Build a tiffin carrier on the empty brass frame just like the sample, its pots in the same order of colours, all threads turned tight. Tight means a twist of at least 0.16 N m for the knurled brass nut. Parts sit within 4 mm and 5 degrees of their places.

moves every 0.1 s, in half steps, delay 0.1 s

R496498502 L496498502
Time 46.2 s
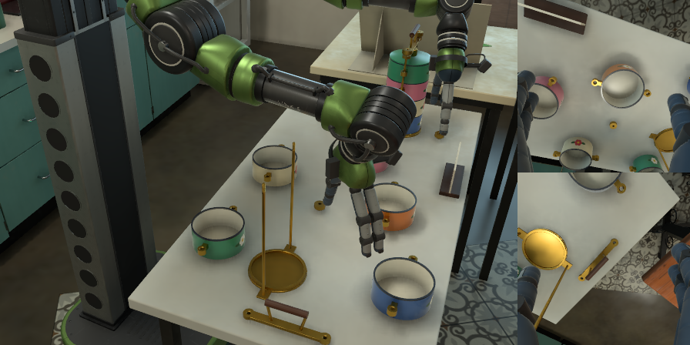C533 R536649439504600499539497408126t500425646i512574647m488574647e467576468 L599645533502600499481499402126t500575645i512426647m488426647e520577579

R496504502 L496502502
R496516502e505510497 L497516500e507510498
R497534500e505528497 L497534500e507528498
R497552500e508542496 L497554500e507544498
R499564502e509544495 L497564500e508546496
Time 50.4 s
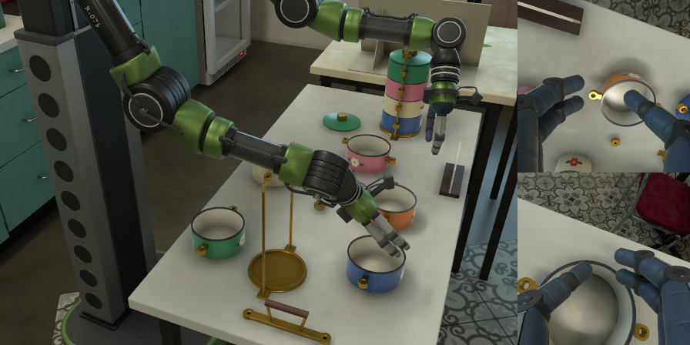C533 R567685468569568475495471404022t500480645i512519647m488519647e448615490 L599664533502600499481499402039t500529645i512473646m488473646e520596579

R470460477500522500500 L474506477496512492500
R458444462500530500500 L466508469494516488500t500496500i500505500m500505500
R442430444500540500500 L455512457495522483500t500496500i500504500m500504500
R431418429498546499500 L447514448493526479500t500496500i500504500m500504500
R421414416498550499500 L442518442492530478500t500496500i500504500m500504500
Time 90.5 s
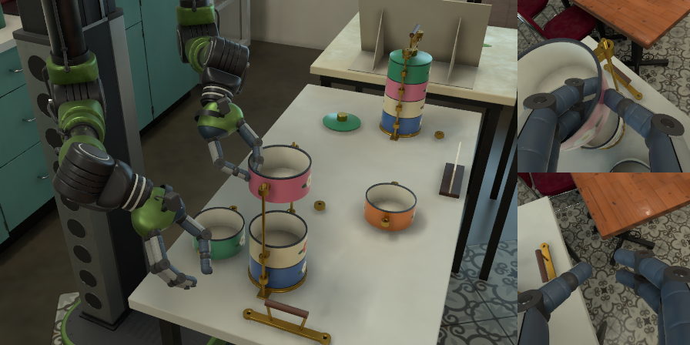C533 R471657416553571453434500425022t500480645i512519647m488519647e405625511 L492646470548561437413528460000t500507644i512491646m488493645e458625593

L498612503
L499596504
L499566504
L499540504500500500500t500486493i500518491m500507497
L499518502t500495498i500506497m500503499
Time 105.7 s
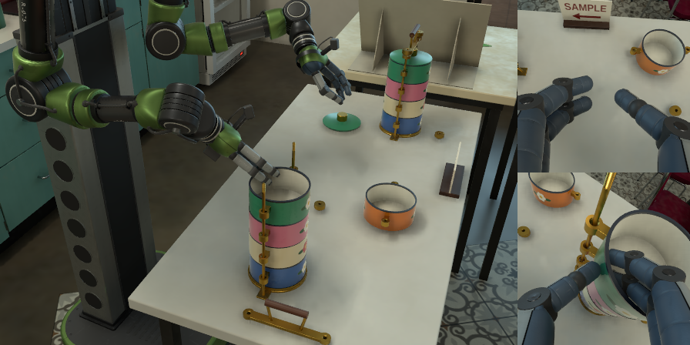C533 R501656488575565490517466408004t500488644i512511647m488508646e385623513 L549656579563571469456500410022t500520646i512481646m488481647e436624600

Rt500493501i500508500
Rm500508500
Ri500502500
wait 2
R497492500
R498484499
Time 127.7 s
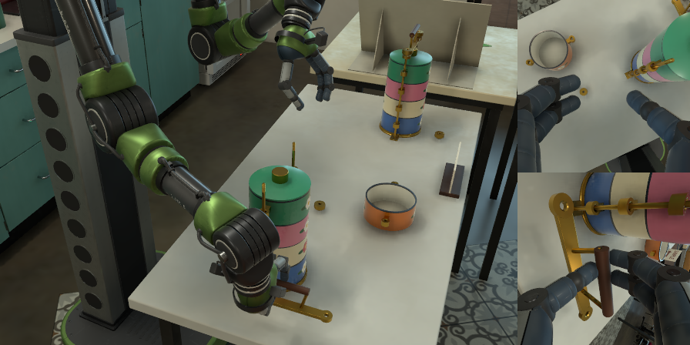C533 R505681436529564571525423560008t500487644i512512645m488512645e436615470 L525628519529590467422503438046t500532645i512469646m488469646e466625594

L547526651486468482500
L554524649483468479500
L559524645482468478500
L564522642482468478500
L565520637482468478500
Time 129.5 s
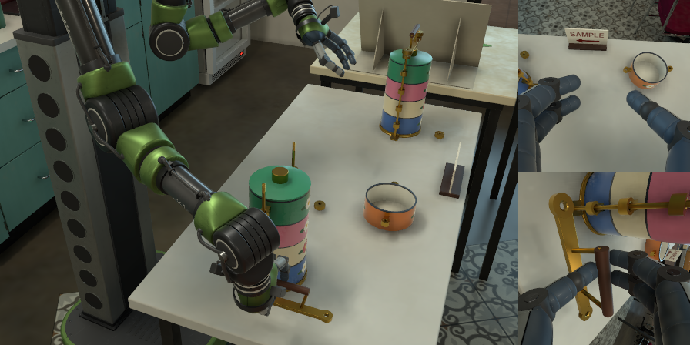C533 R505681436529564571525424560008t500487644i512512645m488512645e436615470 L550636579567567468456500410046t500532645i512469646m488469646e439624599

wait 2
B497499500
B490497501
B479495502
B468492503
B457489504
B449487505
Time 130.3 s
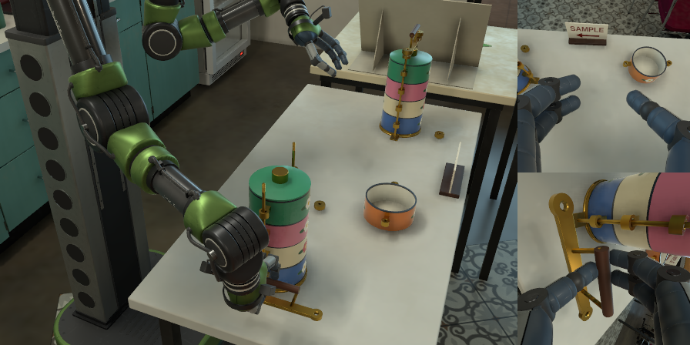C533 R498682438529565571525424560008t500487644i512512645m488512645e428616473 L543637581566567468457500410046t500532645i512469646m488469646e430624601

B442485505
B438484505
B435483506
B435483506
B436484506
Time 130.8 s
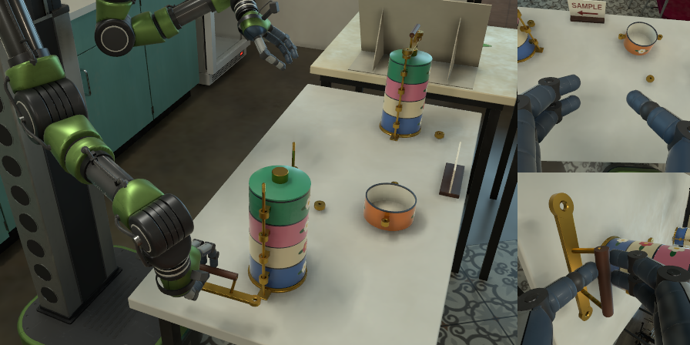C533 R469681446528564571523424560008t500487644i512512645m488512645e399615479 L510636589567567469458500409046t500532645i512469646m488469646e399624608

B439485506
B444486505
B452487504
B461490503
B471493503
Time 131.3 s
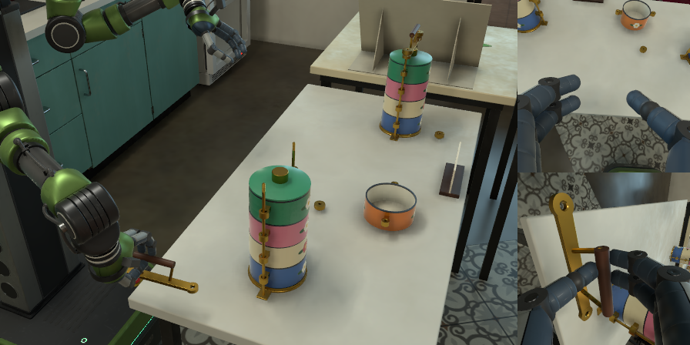C533 R439681453526564572522424561008t500487644i512512645m488512645e370615484 L478636598568567471460500408046t500532645i512469646m488469646e367624614

B482496502
hold
hold
hold
hold
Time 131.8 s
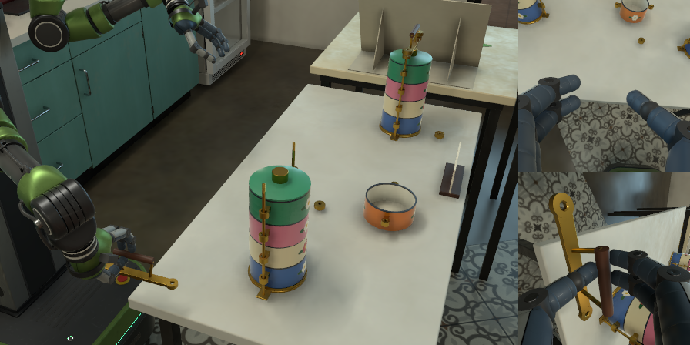C533 R432681455526564572521424561008t500487644i512512645m488512645e362615486 L470636600568567471461500408046t500532645i512469646m488469646e358624615

hold
hold
hold
hold
hold
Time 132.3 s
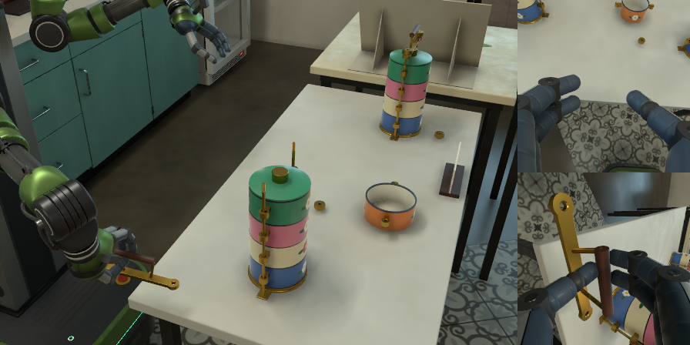C533 R432681455526564572521424561008t500487644i512512645m488512645e362615486 L470636600568567471461500408046t500532645i512469646m488469646e358624615

hold
hold
hold
R499496502
R503488502500502500500
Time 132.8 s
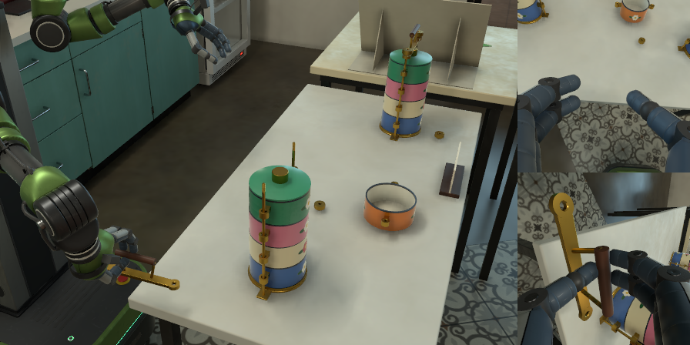C533 R432681455526564572522424561008t500487644i512512645m488512645e362615486 L470636600568567471461500408046t500532645i512469646m488469646e358624615

R513478503500504500500
R526458505500510500500
R541440506498514499500
R557418509498520499500
R569402509500524500500
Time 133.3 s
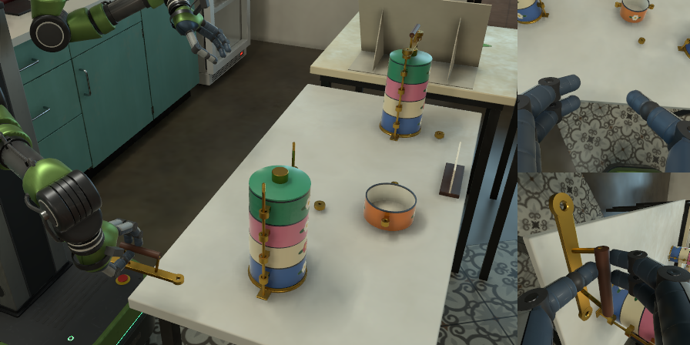C533 R436676455529565571525424560008t500487644i512512645m488512645e363615486 L470636600568567471461500408046t500532645i512469646m488469646e358624615

R578392508500530500500
R585388505500532500500
R586388504501536498500
R590390502501538498500
R591392500501540498500
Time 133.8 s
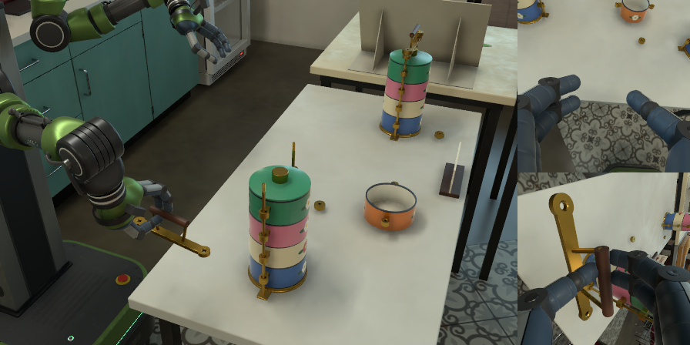C533 R453655456543565562537424554008t500487644i512512645m488512645e369612486 L470636600568567471461500408046t500532645i512469646m488469646e358624615

R595394498500542500500
R596398497498546499500
R598404498498552499500
R600410502498556499500
R601414508500558500500
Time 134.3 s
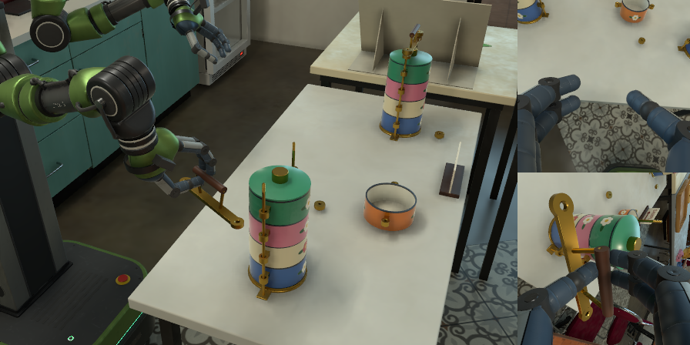C533 R474633455561565545552424540008t500487644i512512645m488512645e380606484 L470636600568567471461500408046t500532645i512469646m488469646e358624615

R599422514498562499500
R596430524498564499500
R588440541500566497500
R581448553500566497500
R568464569500566497500
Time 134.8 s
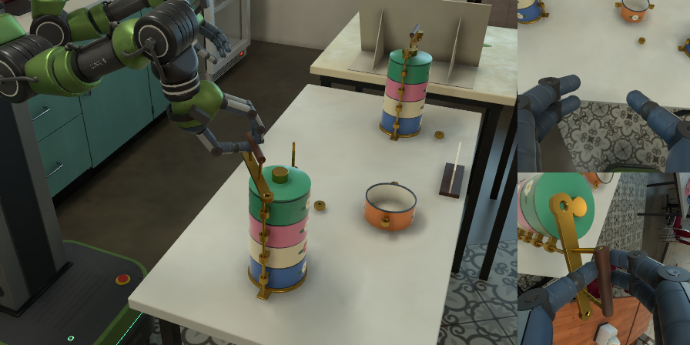C533 R495618458574565514564424514008t500487644i512512645m488512645e392598488 L470636600568567471461500408046t500532645i512469646m488469646e358624615

R555480579498566499500
R542502583498560499500
R528522581498554499500
R515536565498544499500
R505540549498532499500
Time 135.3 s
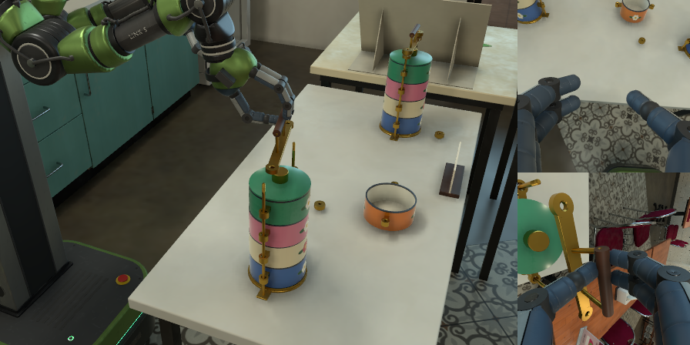C533 R507615473573565479563424485008t500487644i512512645m488512645e399596501 L470636600568567471461500408046t500532645i512469646m488469646e358624615

R501532528500520500500
R496522515
R498510503
hold
R497500500
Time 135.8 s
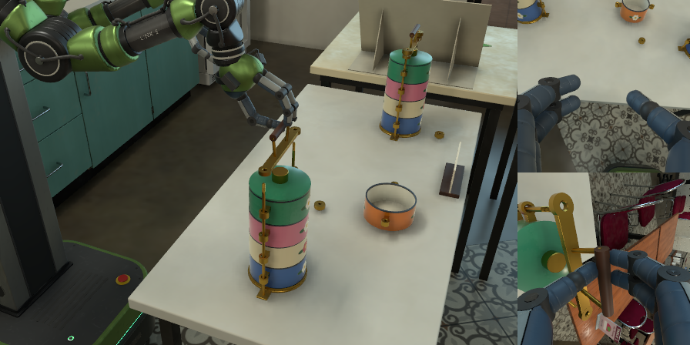C533 R508622479569565468560424476008t500487644i512512645m488512645e398597506 L470636600568567471461500408046t500532645i512469646m488469646e358624615

hold
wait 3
R494498498
hold
hold
hold
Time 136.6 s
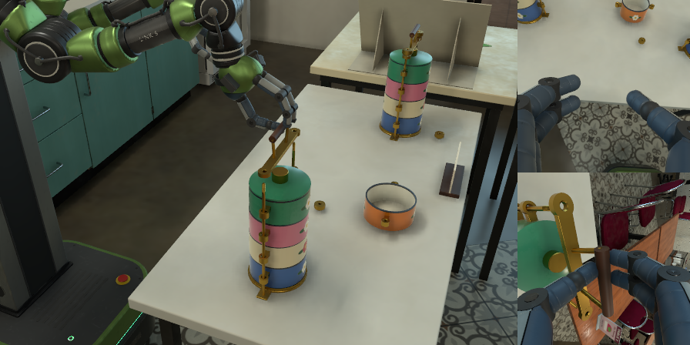C533 R508622479569565468560424476008t500487644i512512645m488512645e398597506 L470636600568567471461500408046t500532645i512469646m488469646e358624615

R497500500
R498504499
R497510498498500499500
R497516498
R497520498
R497522498
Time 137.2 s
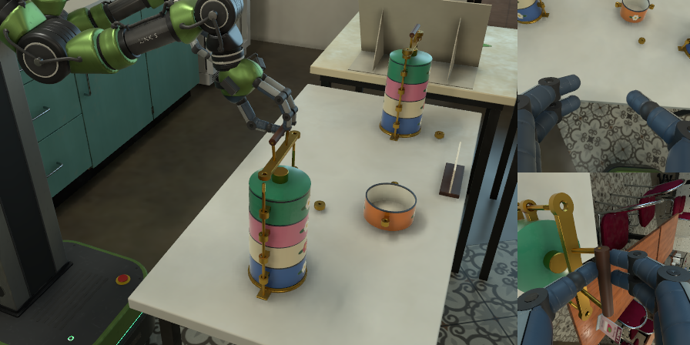C533 R508624479569564468560424476008t500487644i512512645m488512645e398598506 L470636600568567471461500408046t500532645i512469646m488469646e358624615

R497522500
R497522500
R497522500
R497520500
R497516500
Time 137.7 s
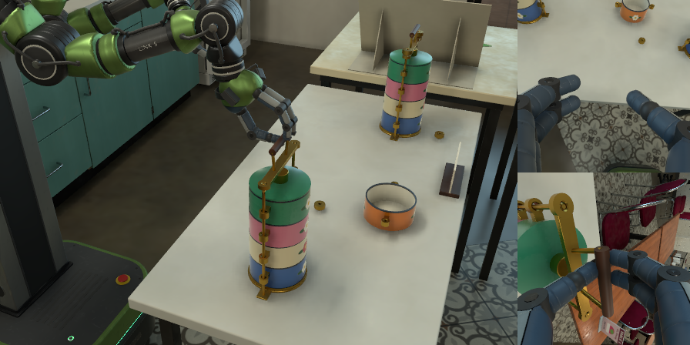C533 R508629479569564467560423476008t500487644i512512645m488512645e397599506 L470636600568567471461500408046t500532645i512469646m488469646e358624615

R497510500t500514494i500488495m500489495
R497506500t500505499i500496499m500496499
Rt500499500i500501500m500501500
Rt500498500i500502500m500502500
Rt500497500i500503500m500503500
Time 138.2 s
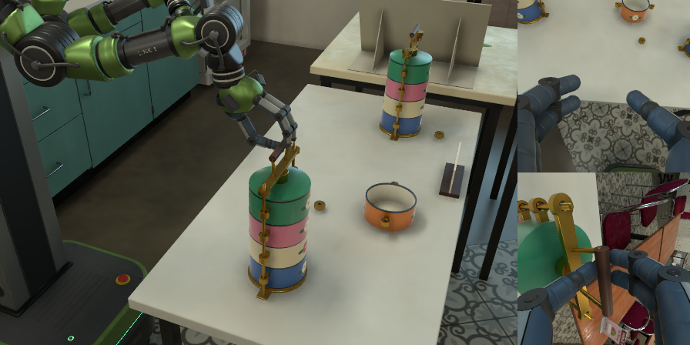C533 R508632479569564467560423476010t500486644i512513646m488513645e396599506 L470636600568567471461500408046t500532645i512469646m488469646e358624615

Rt500496500i500504500m500504500
Rt500493500i500507500m500506500
Rt500494501m500506501
hold
Rt500498501i500502501m500503501
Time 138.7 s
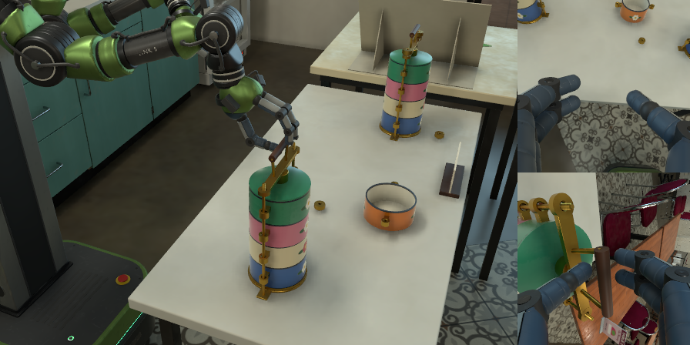C533 R508632479569564467560423476024t500479644i512520646m488519646e396599506 L470636600568567471461500408046t500532645i512469646m488469646e358624615

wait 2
R494492501i500501500
R490482503
R482466506501500498500
R474454507502502497500
R456444504509508495500
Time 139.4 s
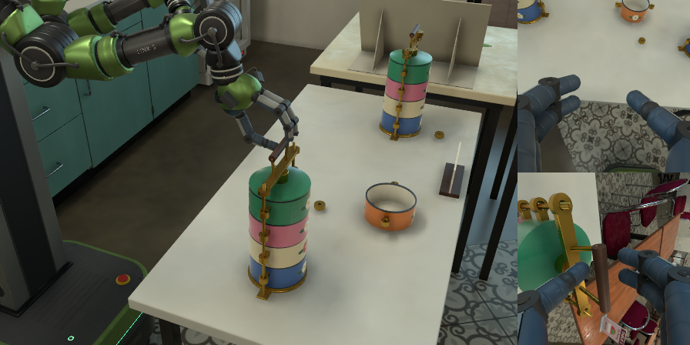C533 R507630479569564467560423476028t500477645i512523647m488522646e395600507 L470636600568567471461500408046t500532645i512469646m488469646e358624615

R437440496517516491500
R412450482528526484500
R390466465539534480500
R374490447548544474500
R366508431556550470500
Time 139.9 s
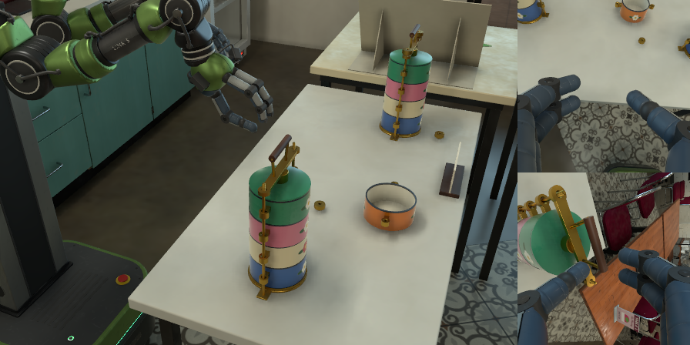C533 R493619477570563467549424458028t500477645i512523647m488522646e386607505 L470637600568567471461500408046t500532645i512469646m488469646e358624615

R364528421559552470500
R364538417562552470500
R367542414563554471500
R368542415563556471500
R370538416565556472500
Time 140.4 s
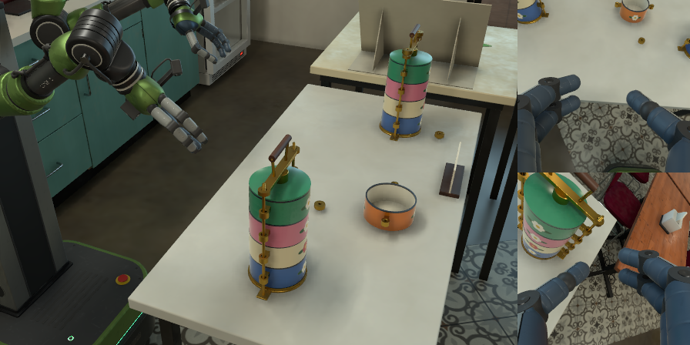C533 R466624461571562468511445418028t500477645i512523647m488522646e361620501 L470636600568567471461500408046t500532645i512469646m488469646e358624615

R375532420564556474500
R389522428558552477500
R404514440550546481500
R430506456537534486500
R454502471526524490500
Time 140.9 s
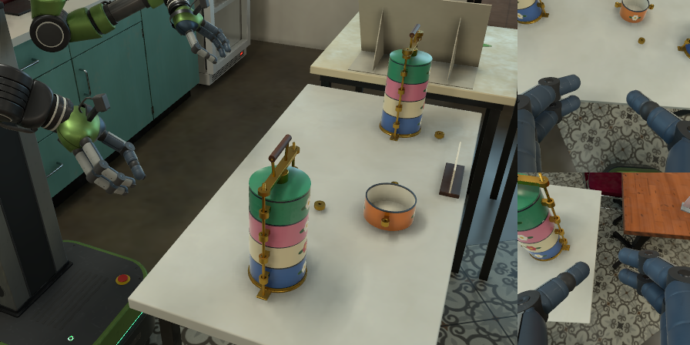C533 R441631445570564469469487406028t500477645i512523647m488522646e342624505 L470636600568567471461500408046t500532645i512469646m488469646e358624615

R474500485
hold
R496498499501502498500
hold
hold
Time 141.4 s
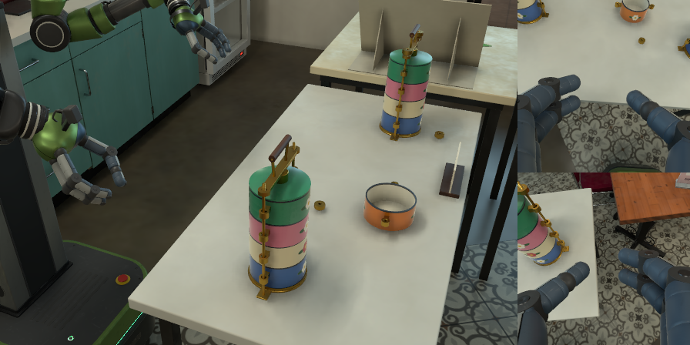C533 R435631441570565469459500409028t500477645i512523647m488522646e340625506 L470636600568567471461500408046t500532645i512469646m488469646e358624615

hold
hold
hold
R500500503
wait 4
B503503496
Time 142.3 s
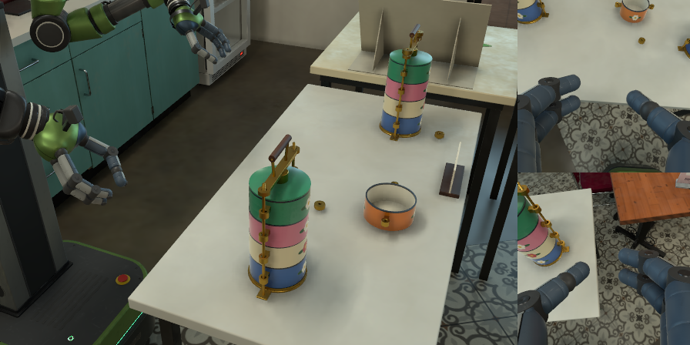C533 R435632441570564469459500409028t500477645i512523647m488522646e340625506 L470636600568567471461500408046t500532645i512469646m488469646e358624615

B509508490
B516514482
B523519475
B530524468
B536529462
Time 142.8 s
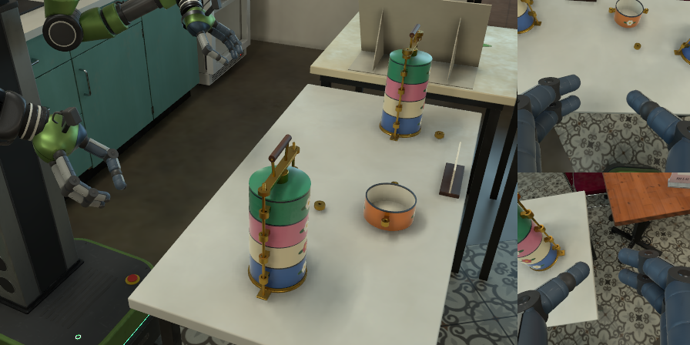C533 R436631438568564465454500411028t500477645i512523647m488522646e344625509 L480636594567567467455500411046t500532645i512469646m488469646e368624616

B541533456
B546537451
B550539447
B553541444
B555543441
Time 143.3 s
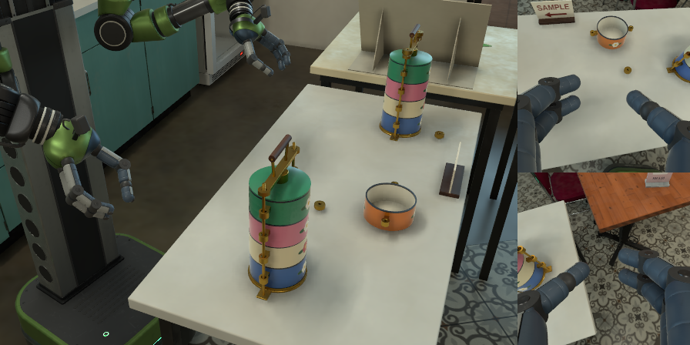C533 R440631429561564453439500421028t500477645i512523647m488522646e360625515 L511636576560567456441500420046t500532645i512469646m488469646e402624617

B557544439
B557545439
B557544439
B556543441
B554542443
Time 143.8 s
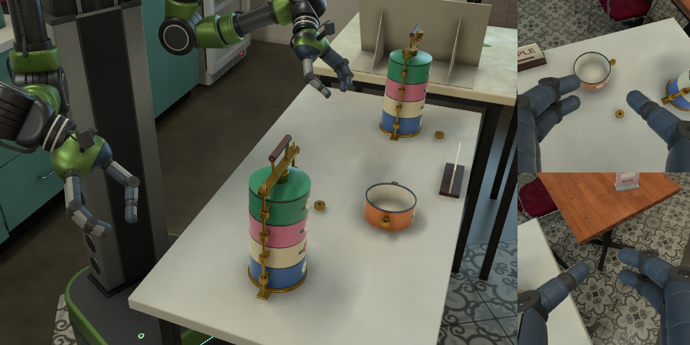C533 R443631417549564441423500436028t500477645i512523647m488522646e383625518 L544637544548567444424500435046t500532645i512469646m488469646e446624609

B550540446
B546537450
B541533455
B536529461
B531525467
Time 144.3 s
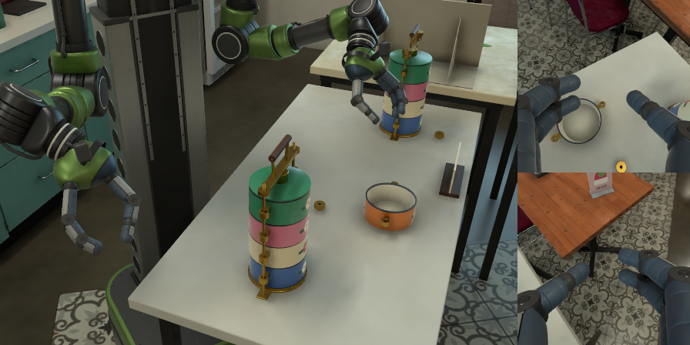C533 R443631407537565433413500452028t500477645i512523647m488522646e403625517 L565637513537567436413500450046t500532645i512469646m488469646e482624594

B525520473
B517515480
B510509488
hold
hold
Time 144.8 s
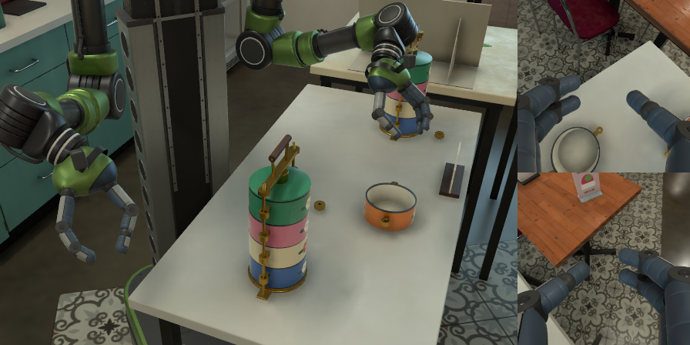C533 R442632403532565431409500458028t500477645i512523647m488522646e412625516 L573637499532567433410500457046t500532645i512469646m488469646e497624585

hold
hold
hold
hold
hold
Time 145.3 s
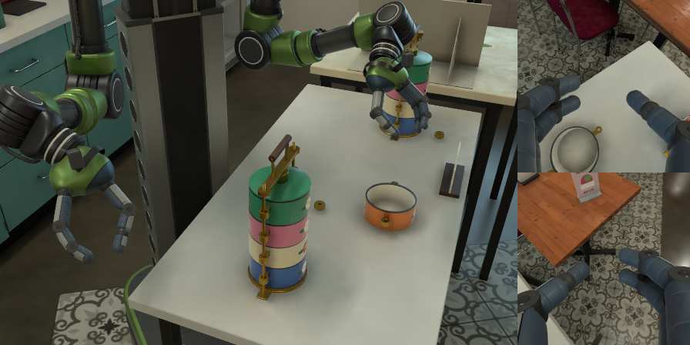C533 R441632403532564431409500458028t500477645i512523647m488522646e412625515 L572636500532567433410500456046t500532645i512469646m488469646e498624585

hold
hold
hold
hold
hold
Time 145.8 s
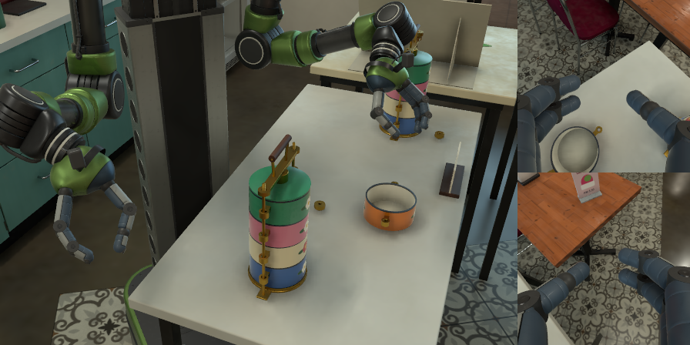C533 R441631403532564431409500458028t500477645i512523647m488522646e412625515 L572636500532567433410500456046t500532645i512469646m488469646e498624585

L505502514502502494500
L511504529504502485500t500497500i500504500m500504500
L522510556508506471500t500498500i500502500m500502500
L534514580512508459500t500490499i500508499m500508499
L549520607518514445500t500499500i500501500m500501500
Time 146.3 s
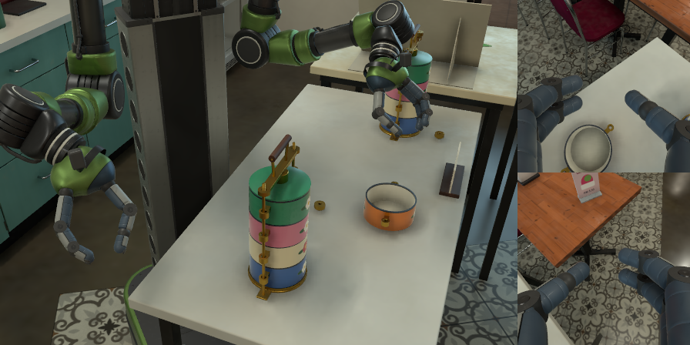C533 R442632403532564431409500458028t500477645i512523647m488522646e412625515 L574637505538565434410511459042t500530645i512471646m488471646e496624585

L561528626525518436500t500492499i500507499m500507499
L571534637532524433500t500502501i500499501m500499501
L577538642536528437500t500502501
L582542638543530445500
L591548634547532450500
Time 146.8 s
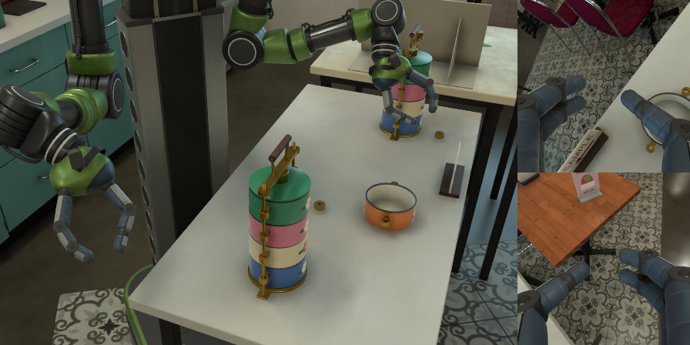C533 R441632403532564431409500458028t500477645i512523647m488522646e412625515 L588644531555556438419556479036t500527645i512474647m488474647e489623580

L594554630550532455500m500499500
L597558626551534464500
L598562622555534472500
L600566619557534479500
L601570617558536487500
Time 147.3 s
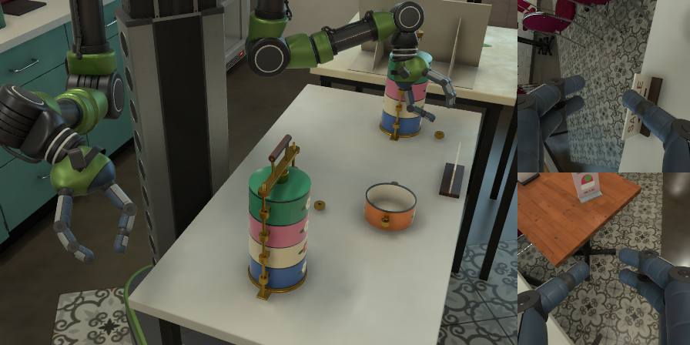C533 R441632403532564431409500458028t500477645i512523647m488522646e412625515 L608656558557561445439576521037t500528645i512473647m488473647e501625576

L600572616559536493500
L594576617560538501500
L586578618562538508500
L578578622563538516500
L565578625563538524500
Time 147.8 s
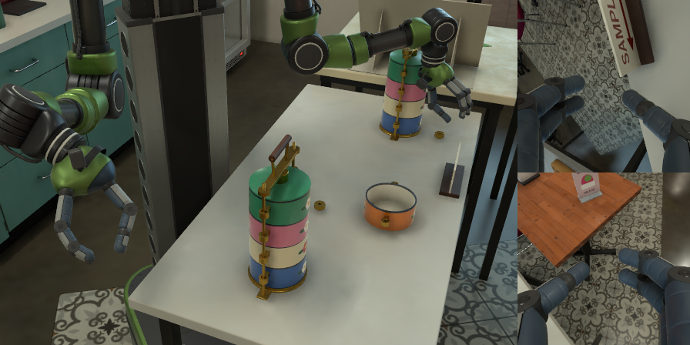C533 R442631403532564431409500458028t500477645i512523647m488522646e412625515 L627672583544580460452559565038t500528645i512473647m488473647e524625579

L547576628561538532500
L529572629558536540500
L510562620551532542500
L499548606543526539500
L490534581532518530500
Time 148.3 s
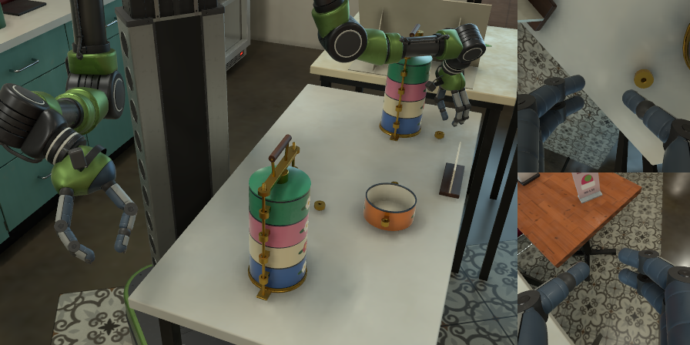C533 R442631403532564431409500458028t500477645i512523647m488522646e412625515 L634688609513598488464516592038t500528645i512473647m488473647e547619583

L488520557522512520500
L491510531513506513500
hold
hold
hold
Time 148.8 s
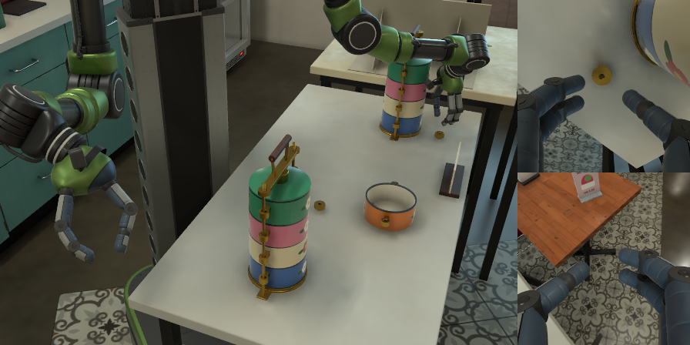C533 R442631403532564431409500458028t500477645i512523647m488522646e412625515 L632692619500600500470500595038t500528645i512473647m488473647e556615586

hold
hold
hold
L497496500
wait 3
L497508500
L497518500
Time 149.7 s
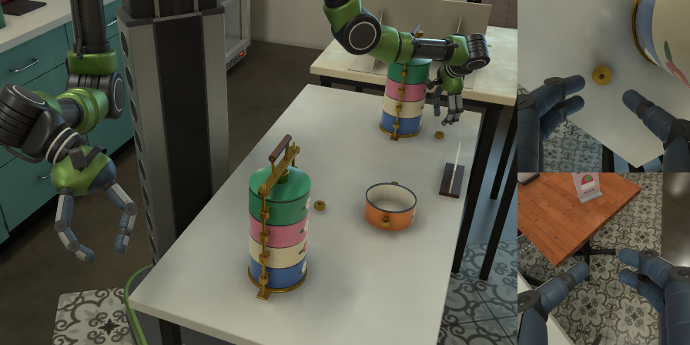C533 R442631403532564431409500458028t500477645i512523647m488522646e412625515 L632692619500600500470500595038t500528645i512473647m488473647e556615585

L496534499500502497500
L496548499
L497556500
L499554502
L499542502500500500500
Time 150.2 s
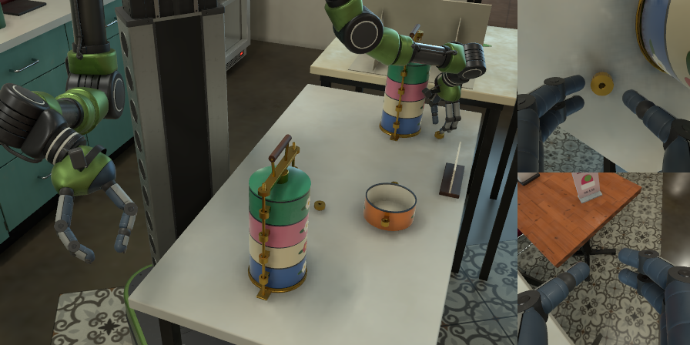C533 R442631403532564431409500458028t500477645i512523647m488522646e412625515 L632700618500600500470500596038t500528645i512473647m488473647e557614586

L497528500
hold
L497504500
hold
Lt500496500i500505500m500505500
